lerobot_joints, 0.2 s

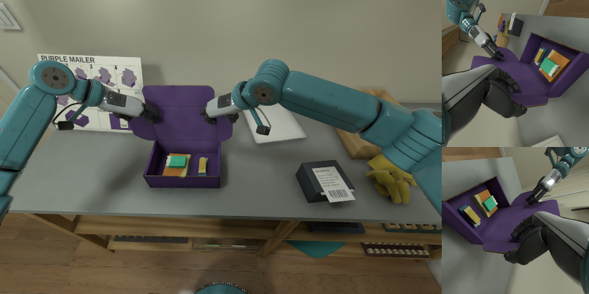R joints 84 24 -77 93 64 -54 -24, 576 -2 990, 49 -5 -87, 11 99 0, 37, tips 15 22 123, 21 72 124, 4 77 124. L joints 54 40 -26 92 78 -78 -72, 581 245 990, 48 1 -88, -2 100 0, 39, tips 14 -21 124, 21 -72 125, 5 -77 125. Torso joints 300. Base. Head 0 49. Camera 149 0 1353, 66 0 -75, 0 -100 0
{"right_j1.pos": 83.8, "right_j2.pos": 24.4, "right_j3.pos": -77.0, "right_j4.pos": 93.0, "right_j5.pos": 63.9, "right_j6.pos": -53.8, "right_j7.pos": -23.6, "right_grip.pos": 39, "right_thumb_x.pos": 14.7, "right_thumb_y.pos": 22.1, "right_thumb_z.pos": 123.4, "right_index_x.pos": 21.3, "right_index_y.pos": 72.0, "right_index_z.pos": 124.5, "right_middle_x.pos": 4.1, "right_middle_y.pos": 76.9, "right_middle_z.pos": 124.3, "left_j1.pos": 53.6, "left_j2.pos": 40.5, "left_j3.pos": -25.8, "left_j4.pos": 91.8, "left_j5.pos": 77.7, "left_j6.pos": -78.5, "left_j7.pos": -71.8, "left_grip.pos": 40, "left_thumb_x.pos": 14.4, "left_thumb_y.pos": -20.9, "left_thumb_z.pos": 123.6, "left_index_x.pos": 21.2, "left_index_y.pos": -72.1, "left_index_z.pos": 124.6, "left_middle_x.pos": 4.6, "left_middle_y.pos": -76.9, "left_middle_z.pos": 124.5, "t1.pos": 300.0, "forward.pos": 0.0, "left.pos": 0.0, "turn_left.pos": 0.0, "pan.pos": 0.0, "tilt.pos": 48.6}

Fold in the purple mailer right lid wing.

{"right_j1.pos": 84.2, "right_j2.pos": 23.9, "right_j3.pos": -77.8, "right_j4.pos": 94.8, "right_j5.pos": 60.8, "right_j6.pos": -54.8, "right_j7.pos": -18.4, "right_grip.pos": 26, "right_thumb_x.pos": 16.3, "right_thumb_y.pos": 30.3, "right_thumb_z.pos": 122.7, "right_index_x.pos": 21.3, "right_index_y.pos": 68.4, "right_index_z.pos": 125.0, "right_middle_x.pos": 4.1, "right_middle_y.pos": 71.9, "right_middle_z.pos": 124.3, "left_j1.pos": 52.0, "left_j2.pos": 41.7, "left_j3.pos": -26.5, "left_j4.pos": 96.7, "left_j5.pos": 73.6, "left_j6.pos": -75.9, "left_j7.pos": -63.4, "left_grip.pos": 27, "left_thumb_x.pos": 15.4, "left_thumb_y.pos": -29.9, "left_thumb_z.pos": 122.6, "left_index_x.pos": 21.2, "left_index_y.pos": -68.1, "left_index_z.pos": 124.6, "left_middle_x.pos": 4.5, "left_middle_y.pos": -72.8, "left_middle_z.pos": 124.7, "t1.pos": 300.1, "forward.pos": 0.0, "left.pos": -0.1, "turn_left.pos": 0.0, "pan.pos": 0.0, "tilt.pos": 48.6}
